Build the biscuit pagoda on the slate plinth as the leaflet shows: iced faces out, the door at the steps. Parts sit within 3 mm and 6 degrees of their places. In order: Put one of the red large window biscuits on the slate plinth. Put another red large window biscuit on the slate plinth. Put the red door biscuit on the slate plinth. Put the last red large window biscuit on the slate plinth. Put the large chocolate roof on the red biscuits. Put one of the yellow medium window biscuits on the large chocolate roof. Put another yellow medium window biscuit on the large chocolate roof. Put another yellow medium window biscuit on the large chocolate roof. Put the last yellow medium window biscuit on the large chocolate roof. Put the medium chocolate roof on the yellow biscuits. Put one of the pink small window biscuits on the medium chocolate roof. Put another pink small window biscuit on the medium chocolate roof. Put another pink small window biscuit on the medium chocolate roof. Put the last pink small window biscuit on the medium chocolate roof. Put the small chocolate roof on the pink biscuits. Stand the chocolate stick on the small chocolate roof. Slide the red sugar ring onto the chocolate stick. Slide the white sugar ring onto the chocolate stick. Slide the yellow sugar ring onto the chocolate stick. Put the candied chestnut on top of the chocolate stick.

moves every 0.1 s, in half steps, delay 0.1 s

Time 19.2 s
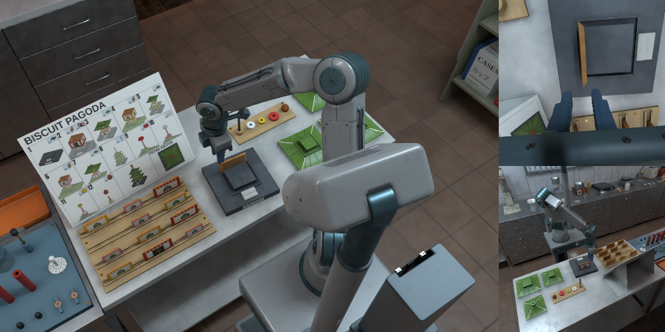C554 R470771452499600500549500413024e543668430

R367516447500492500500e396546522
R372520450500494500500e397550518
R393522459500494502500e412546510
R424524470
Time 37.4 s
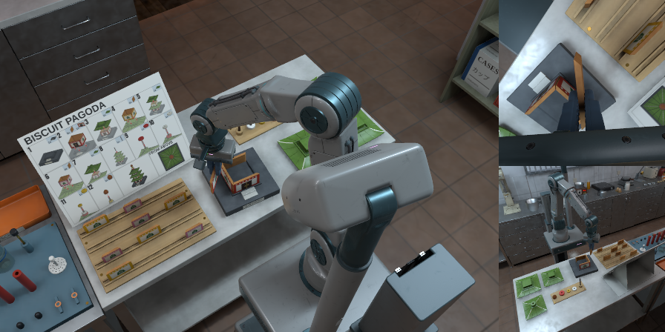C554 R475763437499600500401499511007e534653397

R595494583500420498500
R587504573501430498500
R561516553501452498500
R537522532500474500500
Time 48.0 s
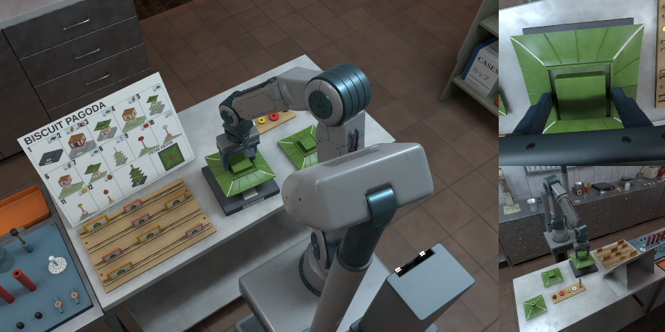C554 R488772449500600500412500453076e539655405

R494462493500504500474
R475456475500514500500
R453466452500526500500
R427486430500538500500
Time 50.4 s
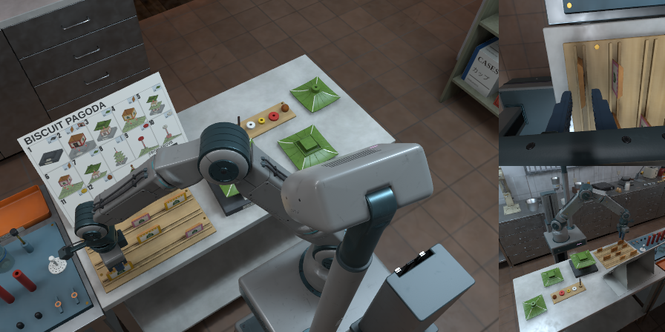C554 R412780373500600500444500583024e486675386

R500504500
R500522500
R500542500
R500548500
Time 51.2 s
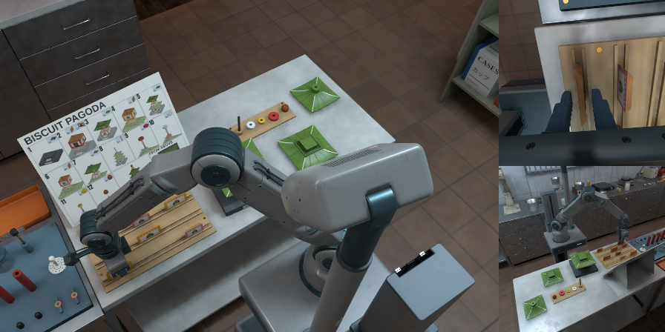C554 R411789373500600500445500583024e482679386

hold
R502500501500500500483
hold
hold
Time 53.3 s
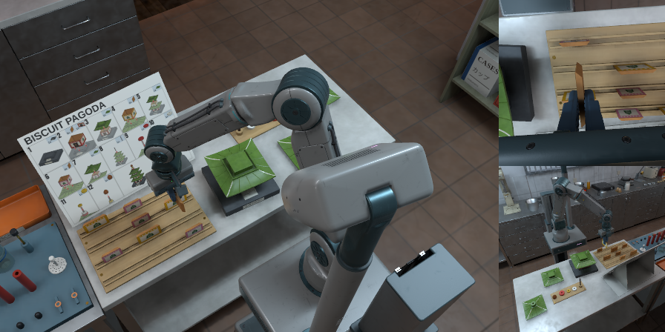C554 R449763416500600500423500436007e522659407

R579478591500402498500
R579476591500404498500
R579478591500404498500
R578480589500404500500e566504523
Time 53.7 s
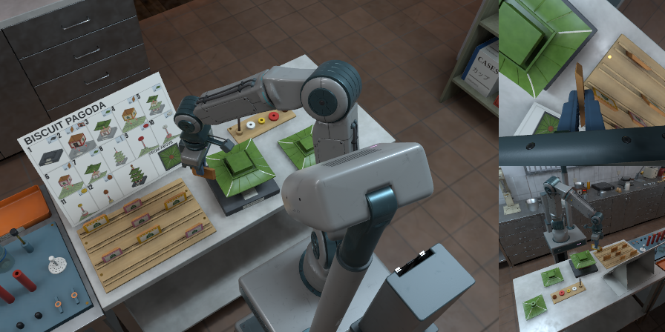C554 R465758435499600500481500402007e537657409

R578486588500410498500
R573494583500420498500
R553508561500446500500
R532520537500470500500
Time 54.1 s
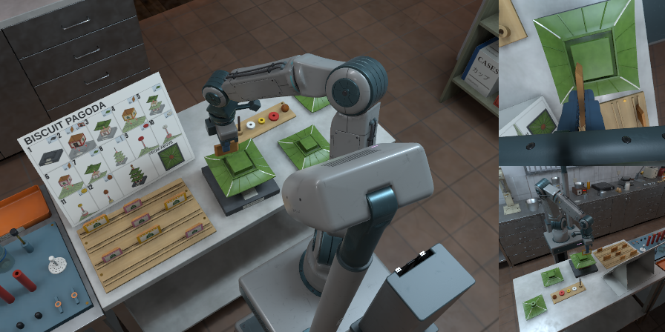C554 R480756452499600500540500408007e550658414

R514516515
hold
R500500502
R500500500
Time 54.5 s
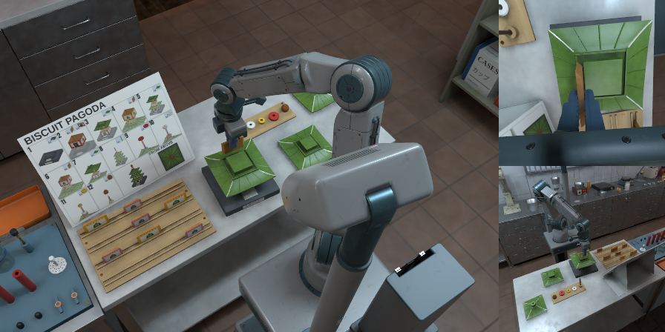C554 R483759455499600500547500412007e553660418

R500502500
R500512500
R500522502
R500526502
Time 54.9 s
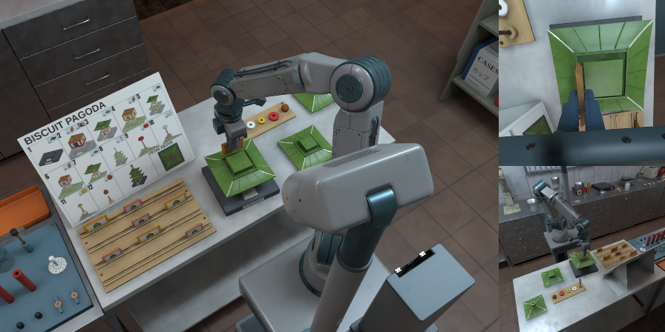C554 R483761456499600500546500411007e552661419

R502522500
R501518498
R501514498
R500510500
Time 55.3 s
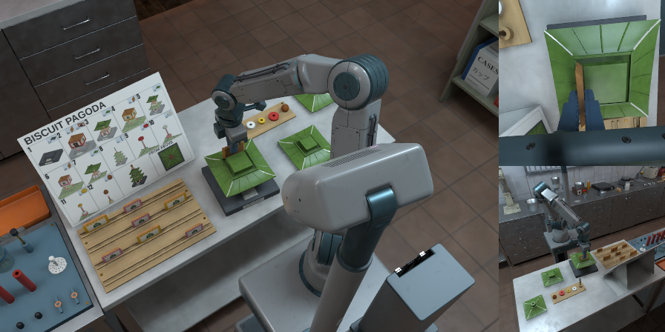C554 R483765455499600500546500411007e552662421

R500508500
R500508500
R500508500
R500506500
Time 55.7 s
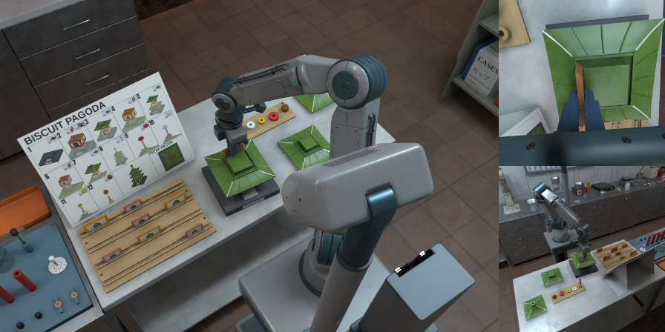C554 R483767455499600500546500411007e551662422

R500504500
hold
hold
R500500500500500500517
hold
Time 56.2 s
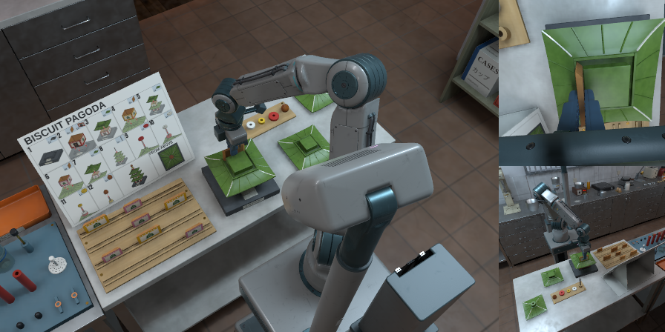C554 R483767456499600500546500411011e551662422

hold
hold
R500496500
R500476500
R498452499e511488479
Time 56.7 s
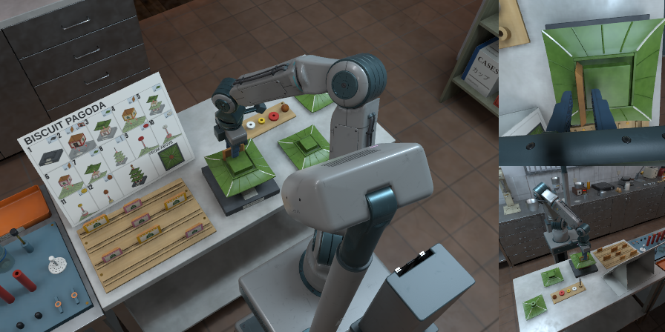C554 R483766456499600500546500411024e551662421

R483444490
R462454481500498500500
R427476465
R398496449500496500500
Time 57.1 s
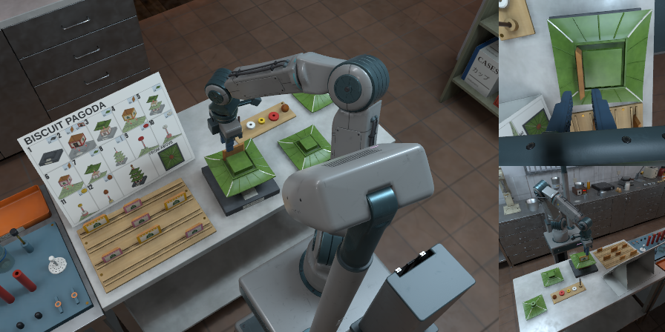C554 R476756452499600500547500412024e549660419

R379516440
R373526437500496500500
R372530435500496500500
R373532437500496500500e396548530
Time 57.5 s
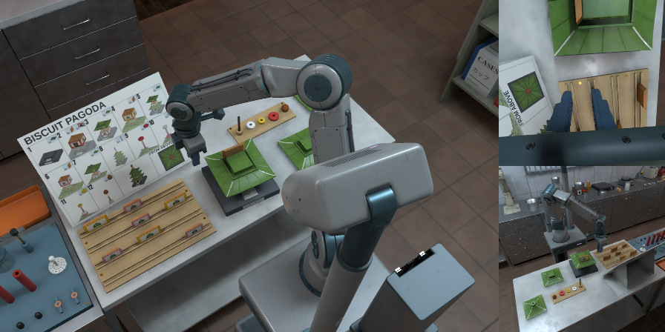C554 R450761439500600500550500413024e530667425

R373532437500496502500e394554523
R373532437500496502500
R372532435500496502500
R372530435500496502500
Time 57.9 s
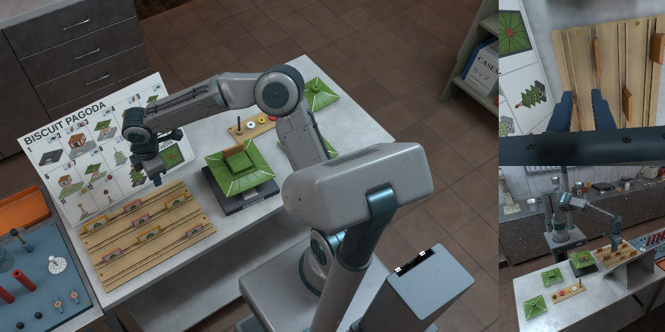C554 R424767426500600499552499415024e508678428

R373532437500496502500
R375530437
R378532440500496502500e393584459
R389532446
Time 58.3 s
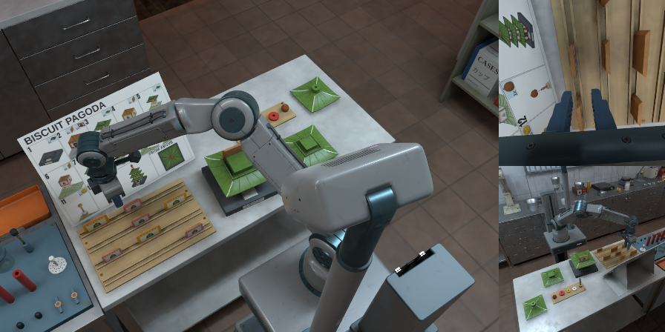C554 R399774412500600499554499416024e484694421

R418532461500498502500
R446526474
R475516492
R492506500
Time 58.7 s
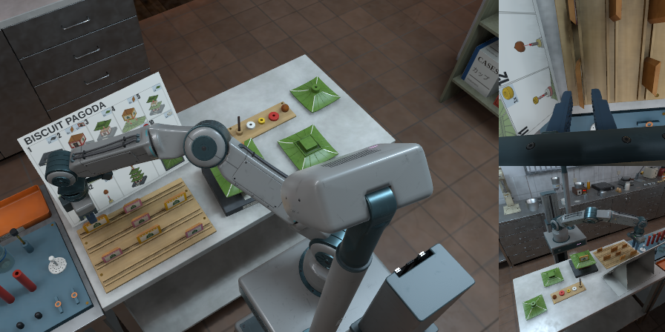C554 R387779406500600499555500416024e474704414

hold
hold
hold
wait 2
R500498502
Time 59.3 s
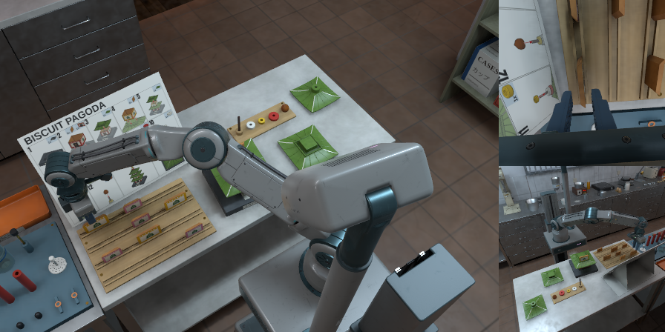C554 R386779407499600500555500416024e473705414

hold
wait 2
R500522500
R500544500
R500552500
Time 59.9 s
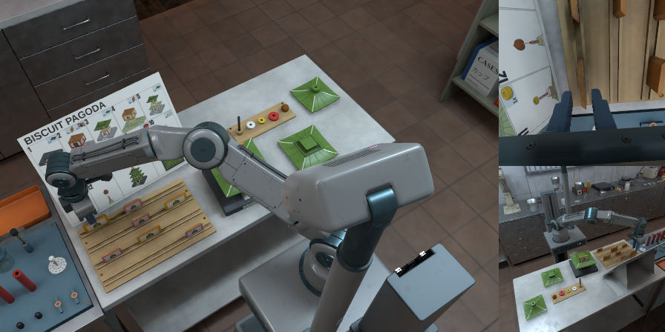C554 R386782407499600500555500416024e473705414

R500540500
R502524500
hold
R500502502
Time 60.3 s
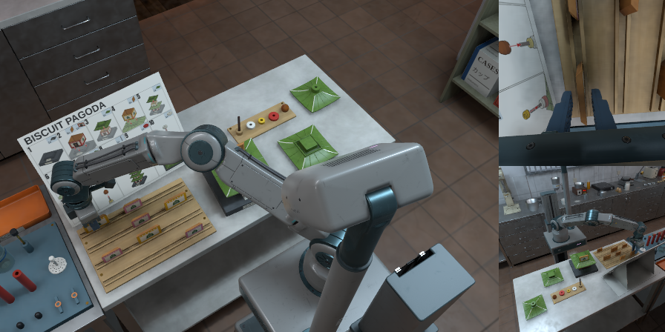C554 R386789407499600500555500416024e472708415

hold
R500500500500500500484
hold
hold
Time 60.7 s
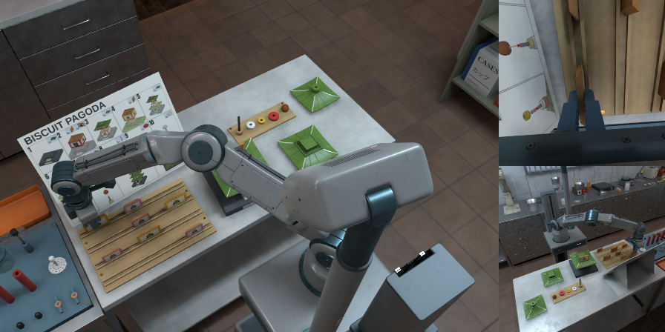C554 R386789407499600500555500416007e472709415

hold
hold
hold
R505476503500502500500
R514452507500508500500
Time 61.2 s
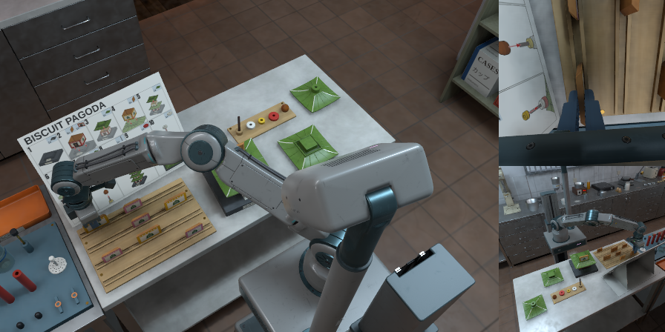C554 R387788407500600500554500416007e472708415

R546432519500526500500
R581430533500546500500e573414535
R609436547500560500500
R625444553500566500500
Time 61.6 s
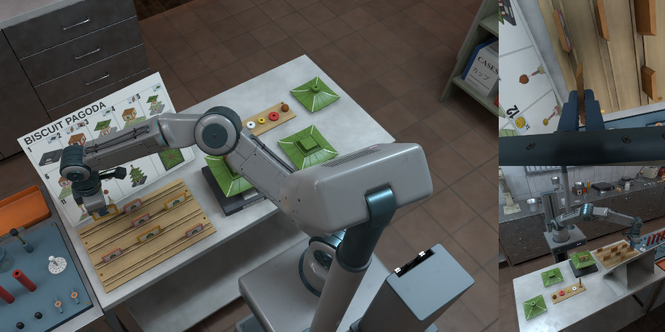C554 R397776411499600500535500406007e481697418

R631452553498568499500
R634456555498568499500
R634458555500568498500
R633458553500568498500
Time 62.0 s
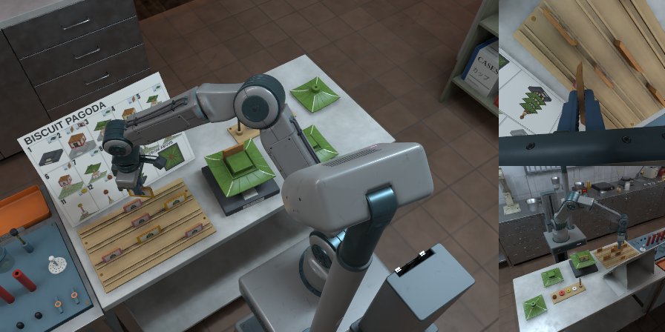C554 R427765424499600500482500402007e509672420

R633456553500568500500e607432465
R634458555500570500500
R634458557500570498500
R631458553498568499500
